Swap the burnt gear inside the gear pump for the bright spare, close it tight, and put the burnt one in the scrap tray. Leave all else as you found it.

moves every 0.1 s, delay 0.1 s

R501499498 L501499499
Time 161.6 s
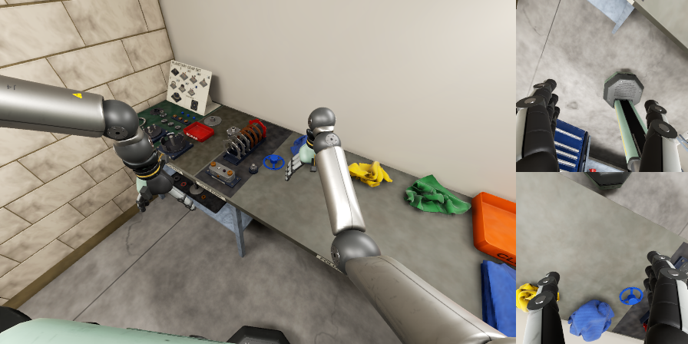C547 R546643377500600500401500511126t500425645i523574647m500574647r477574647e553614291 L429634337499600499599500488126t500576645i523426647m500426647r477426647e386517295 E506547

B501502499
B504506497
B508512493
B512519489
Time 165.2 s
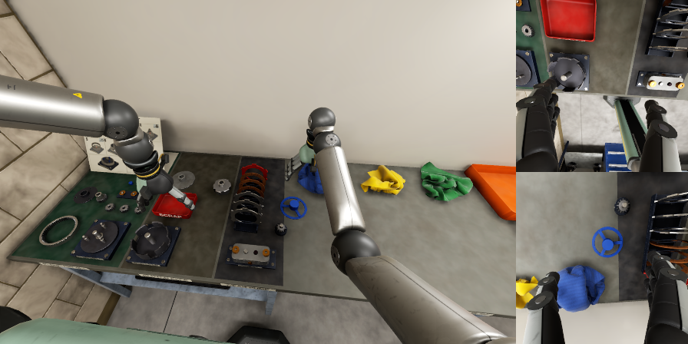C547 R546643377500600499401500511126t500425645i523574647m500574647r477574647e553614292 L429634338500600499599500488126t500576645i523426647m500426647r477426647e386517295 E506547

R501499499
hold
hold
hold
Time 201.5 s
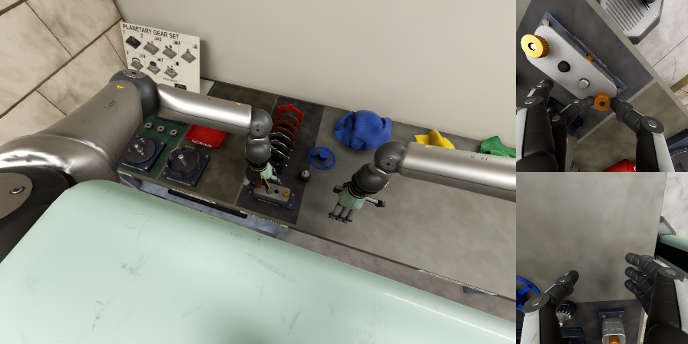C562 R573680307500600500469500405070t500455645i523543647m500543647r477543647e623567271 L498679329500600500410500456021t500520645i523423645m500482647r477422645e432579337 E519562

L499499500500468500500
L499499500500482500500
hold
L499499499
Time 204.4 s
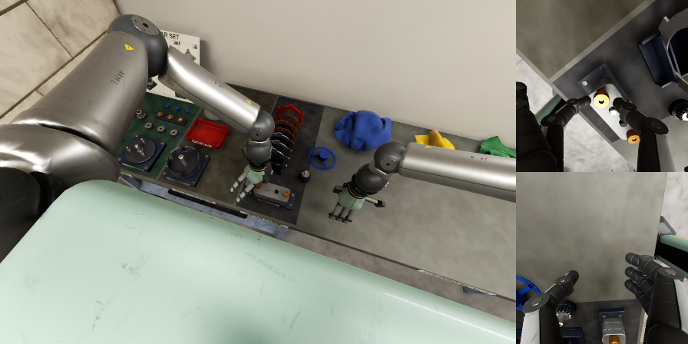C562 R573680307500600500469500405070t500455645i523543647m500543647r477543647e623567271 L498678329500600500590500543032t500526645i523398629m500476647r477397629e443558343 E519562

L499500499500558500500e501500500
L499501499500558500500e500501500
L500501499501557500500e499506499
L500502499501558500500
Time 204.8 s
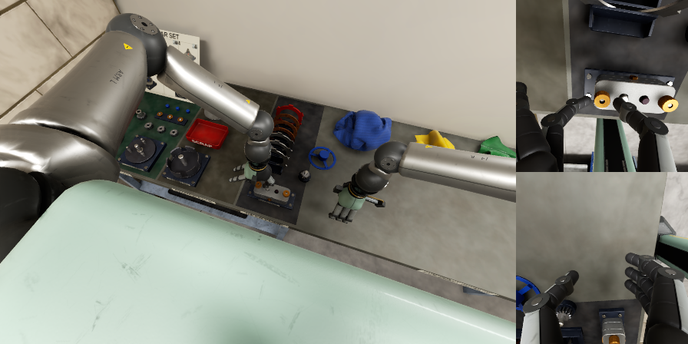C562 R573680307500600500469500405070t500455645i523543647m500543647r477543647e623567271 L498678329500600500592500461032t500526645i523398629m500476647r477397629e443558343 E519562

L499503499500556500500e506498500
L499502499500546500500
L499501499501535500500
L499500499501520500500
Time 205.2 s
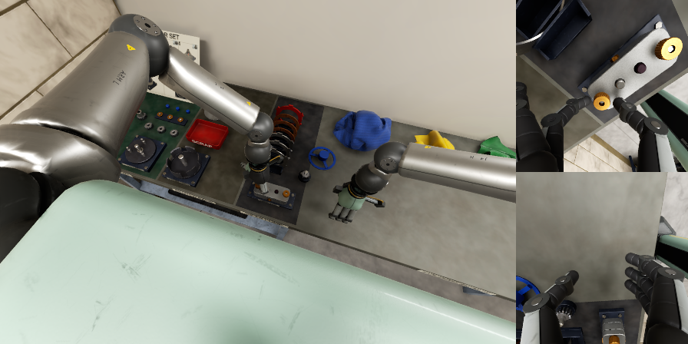C562 R573680307500600500469500405070t500455645i523543647m500543647r477543647e623567271 L498679329500600500530500405032t500526645i523398629m500476647r477397629e445557343 E519562

L499500499
hold
hold
Lt500496500m500504500
Lt500494500m500506500
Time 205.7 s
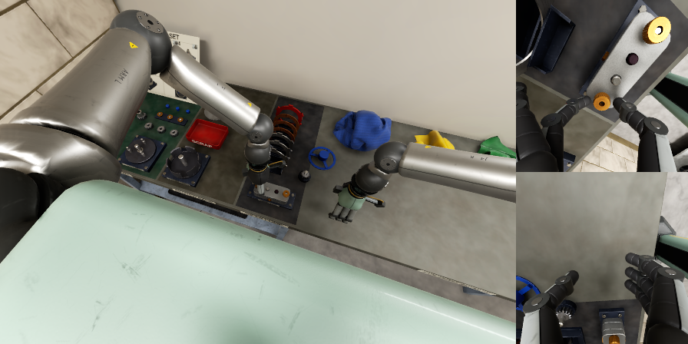C562 R573680307500600500469500405070t500455645i523543647m500543647r477543647e623567271 L498680329500600500519500402032t500526645i523398629m500476647r477397629e446556343 E519562

hold
Lt500494500m500505500
Lt500497499i500501501m500506498
Lt500493497i500504503m500512495r500503503
Lt500489495i500506505m500518492r500507506
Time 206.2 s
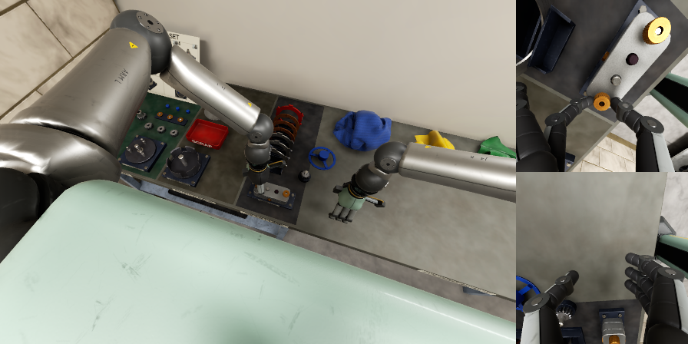C562 R573680307500600500469500405070t500455645i523543647m500543647r477543647e623567271 L498679329500600500520500402022t500521645i523398629m500481647r477397629e446556343 E519562

Li500506505r500507506
L500499499500494500500t500488496i500506505m500518493r500507505
L500498499500483500500i500506505r500507505
L499498499500469500500i500507504r500507505
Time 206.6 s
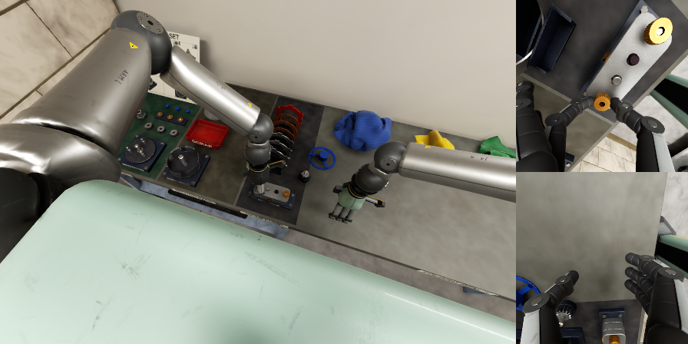C562 R573680307500600500469500405070t500455645i523543647m500543647r477543647e623567270 L498680329500600500523500403020t500520645i523404634m500482646r477404635e446557343 E519562

L499499499499457500500i500507504r500507504
L500499499499451499500i500507504r500507504
L500498499500449499500i500507504r500505503
L500498499500448500500i500506504r500506503e495511498
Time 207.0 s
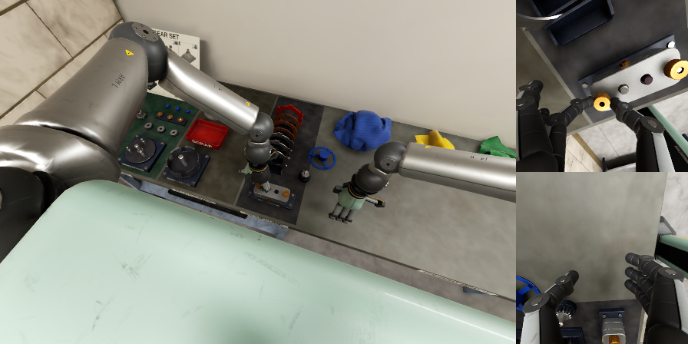C562 R573680307500600500469500405070t500455645i523543647m500543647r477543647e623567270 L498680329500600500573500431020t500520645i523412640m500482646r477413641e442561342 E519562

L500499500500448500500i500506503
L500499500500447500500i500506503
L500498500500448500500r500504502
L500498500500448499500
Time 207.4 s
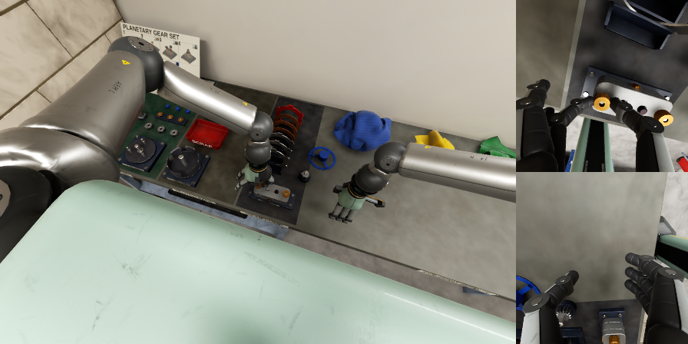C562 R573680307500600500469500405070t500455645i523543647m500543647r477543647e623567271 L498680329500600500599500511020t500520645i523420644m500482646r477419644e438568341 E519562

L500498500500447499500e494511497
L500498500500448500500
L500499500500449500500
L499498500500448500500
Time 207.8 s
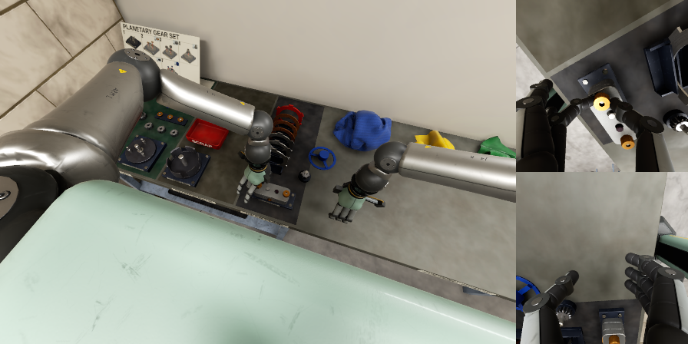C562 R573680307500600500469500405070t500455645i523543647m500543647r477543647e624567271 L499679329500600500571500571020t500519645i523422645m500482646r477422645e436572340 E519562

L499498500500449499500e496508497
L499499500500447499500
L500498500500448500500
L499499499500448500500
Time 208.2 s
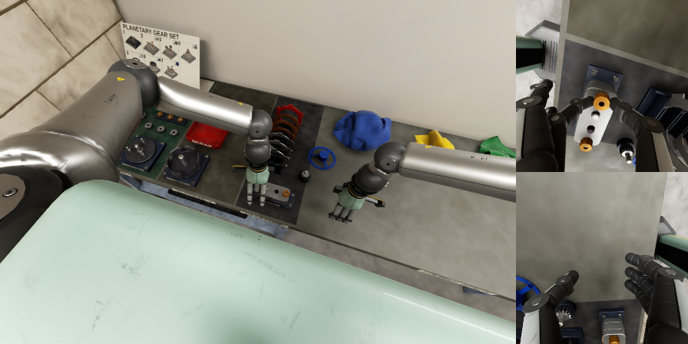C562 R573680307500600500469500405070t500455645i523543647m500543647r477543647e623567271 L498679329500600500501500600020t500519645i523422645m500482646r477422645e433576338 E519562

L499499499500448500500
L499499499500448500500e501500500
L499499500500449500500e502496502
L500499500500454499500
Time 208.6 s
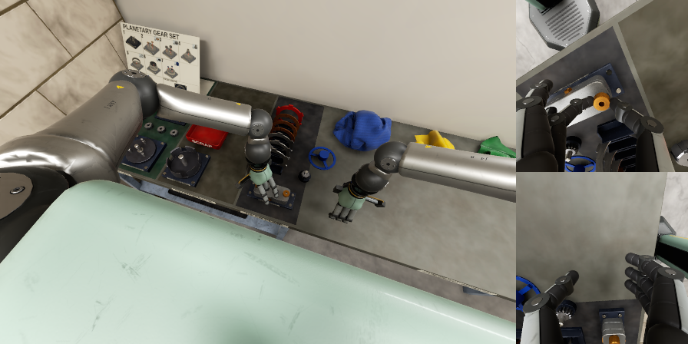C562 R573680307500600500469500405070t500455645i523543647m500543647r477543647e623567271 L498679329500600500430500572020t500519645i523422645m500482646r477422645e432579337 E519562

L499499499500462499500e499503499
L499498499500475500500e502495502
L500497499500490500500
L500494500e503491503
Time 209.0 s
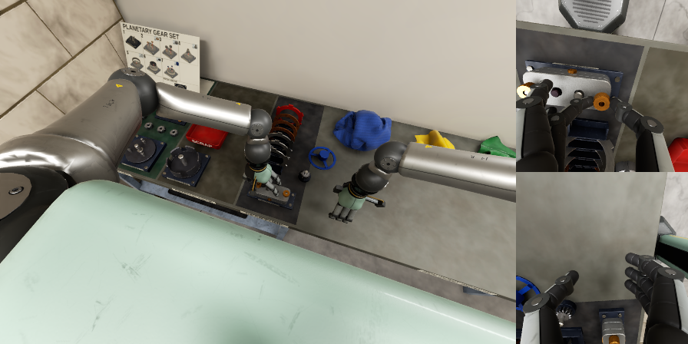C562 R573680307500600500469500405070t500455645i523543647m500543647r477543647e624567271 L499679329500600500403500523020t500519645i523422645m500482646r477422645e432578338 E519562

L499492499500500500500
L499490499
L499490499e502491503
L500491499e503489504
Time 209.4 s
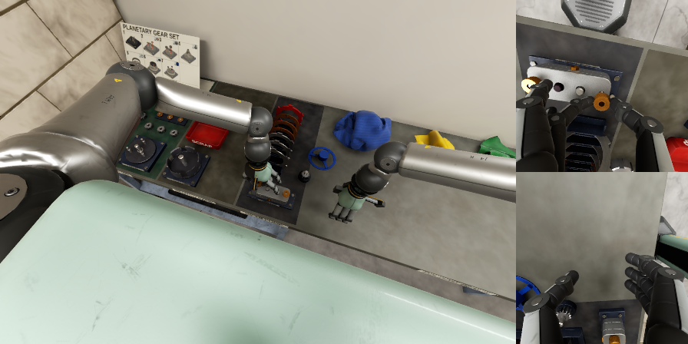C562 R573680307500600500469500405070t500455645i523543647m500543647r477543647e623567271 L498676329500600500403500522020t500519645i523422645m500482646r477422645e432576338 E519562

hold
hold
hold
L494498500500507500500
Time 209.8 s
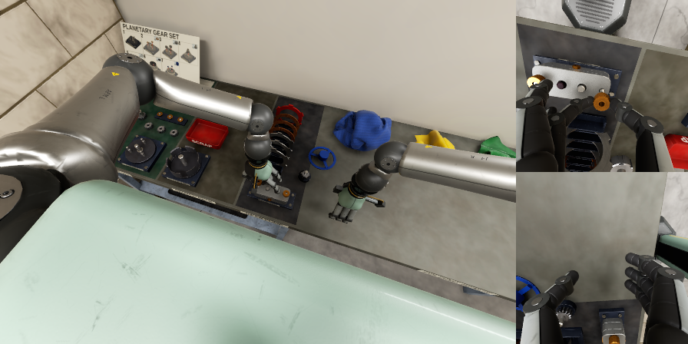C562 R573680307500600500469500405070t500455645i523543647m500543647r477543647e623567271 L498674329500600500403500522020t500519645i523422645m500482646r477422645e433573339 E519562

L488498502500515500500
L483498504500525500500
L480499505500534500500
L478502506500541500500
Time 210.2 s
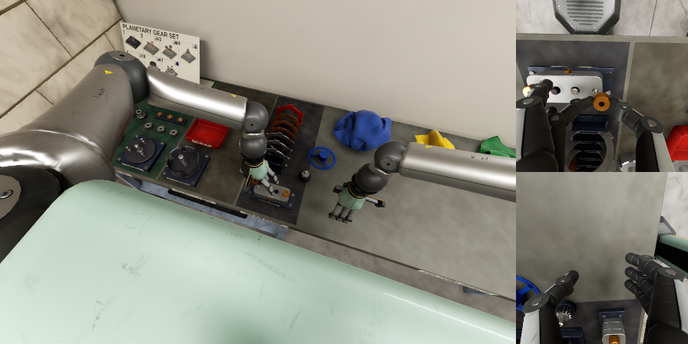C562 R573680307500600500469500405070t500455645i523543647m500543647r477543647e623567271 L493673330500600500413500549020t500519645i523422645m500482646r477422645e427570339 E519562

L479505506501544500500
L482508505501544500500e490492499
L486511504500543500500
L488515503500543500500
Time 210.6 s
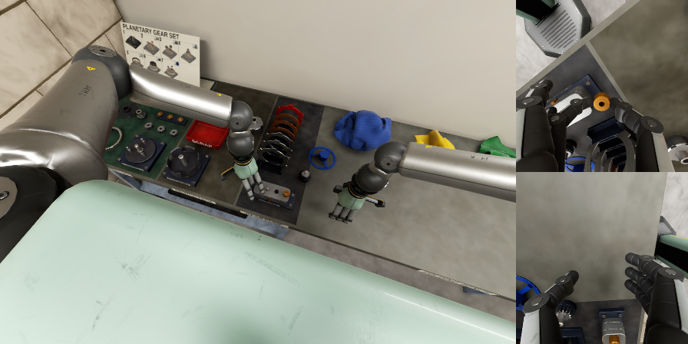C562 R574680307500600500469500405070t500455645i523543647m500543647r477543647e624567271 L485677333500600500459500591020t500519645i523422645m500482646r477422645e421567338 E519562

L490519502501544500500
L493522502501541500500
L496524501501535500500e511504502
L498522499500521500500e510507501
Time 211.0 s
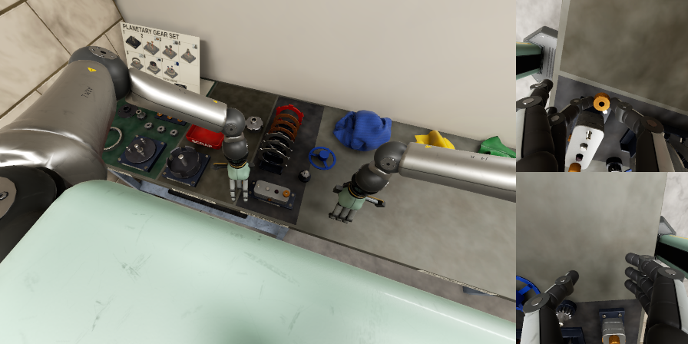C562 R573680307500600500469500405070t500455645i523543647m500543647r477543647e624567271 L482686334500600500520500598020t500519645i523422645m500482646r477422645e423569338 E519562

L500516499e507508500
L500511499e504508499
L499507499501500500500
hold
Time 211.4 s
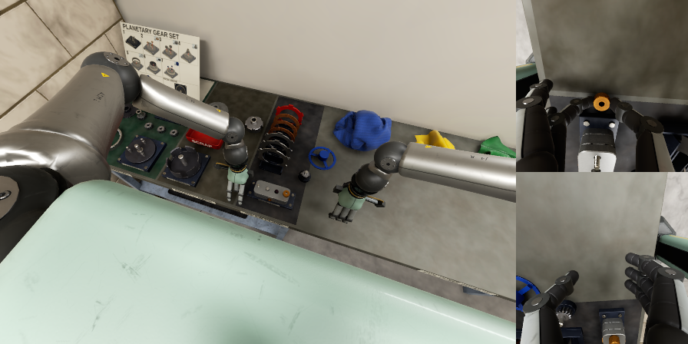C562 R573680307500600500469500405070t500455645i523543647m500543647r477543647e623567271 L481693334500600499531500595020t500519645i523422645m500482646r477422645e424572338 E519562

hold
hold
L500500499
Lt500492497m500514495
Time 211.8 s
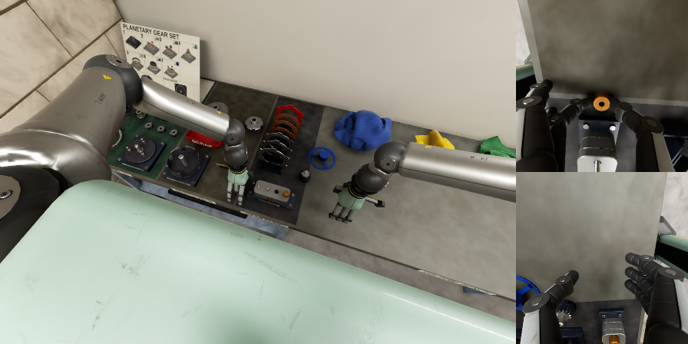C562 R573680307500600500469500405070t500455645i523543647m500543647r477543647e624567271 L481693334500600500532500595020t500519645i523422645m500482646r477422645e424572338 E519562

Lt500497499m500505499
L500499499500501500500t500501500m500499500
hold
L500498499t500501500m500499500
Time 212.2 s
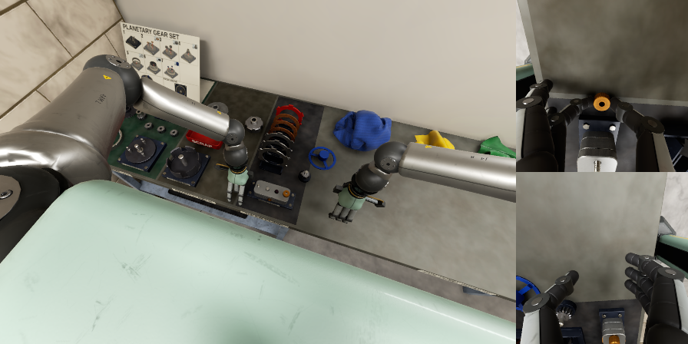C562 R573680307500600500469500405070t500455645i523543647m500543647r477543647e624567271 L481693334500600500532500595022t500520645i523422645m500481647r477422645e424572338 E519562

L500492499
L500483499500502500500t500503500m500497500
L504471497500515500500t500507500i500492496m500494500r500492496
L509464495500530500500t500506500i500486492r500486492
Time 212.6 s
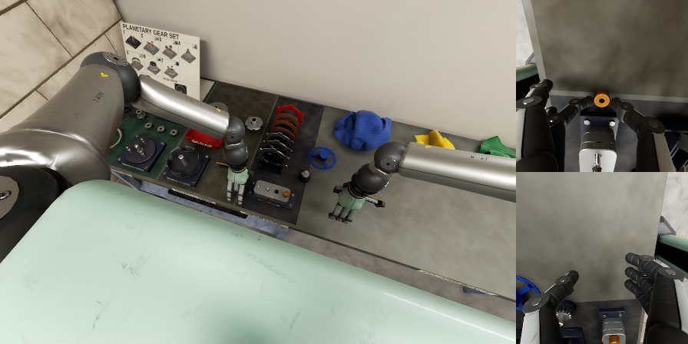C562 R573680307500600500469500405070t500455645i523543647m500543647r477543647e624567270 L482688334500600500536500593026t500522645i523422645m500479647r477422645e423568338 E519562

R500499499 L516465493500542500500i500486492r500483489
L521472492501547501500i500487491m500499500r500485489e524474509
L524479491501548501500i500489492r500489491
L527486490500549500500i500491493r500493495
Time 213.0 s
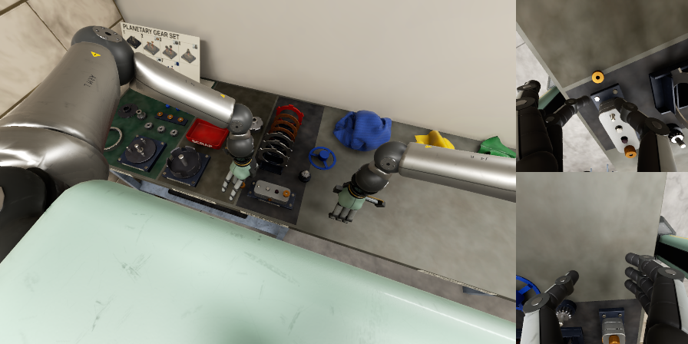C562 R574680307500600500469500405070t500455645i523543647m500543647r477543647e624567271 L489675332500600500584500554036t500527645i523406636m500474647r477404634e432558342 E519562

L528492489500549500500
L528497489500550500500i500496497r500498498
L528500489500549500500
L528501489501549500500e540491499
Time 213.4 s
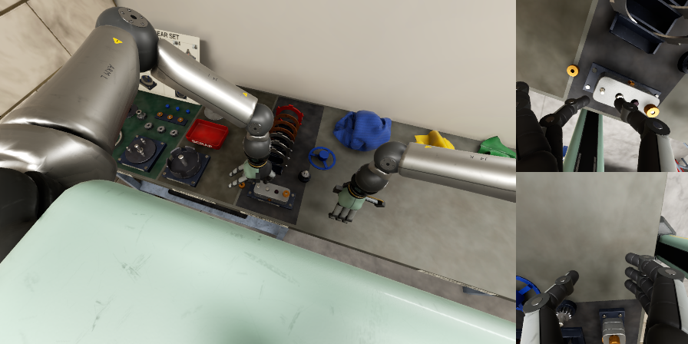C562 R573680307500600500469500405070t500455645i523543647m500543647r477543647e623567271 L500672328500600500600500492036t500528645i523398630m500474647r477398630e443555343 E519562

L529501488501549500500r500496496e537498497
L531501489501548500500r500496496e532504496
L532501488500547500500r500496496e535502494
L532501488500544500500r500496496e537498492
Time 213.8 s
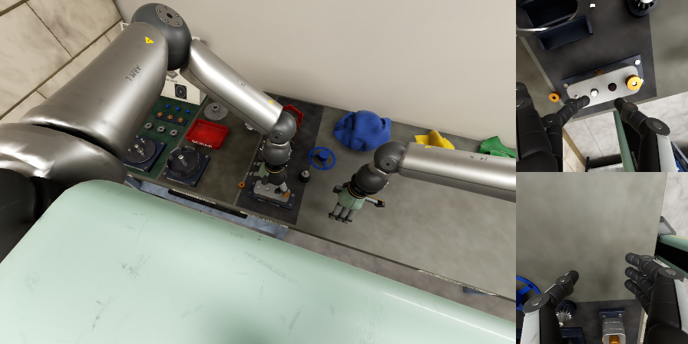C562 R573680307500600500469500405070t500455645i523543647m500543647r477543647e623567271 L513673324500600500569500428036t500528645i523397629m500474647r477401632e458554342 E519562

L526500490500533500500r500496496
L519500492500522500500r500496496
L509500495500511499500
hold
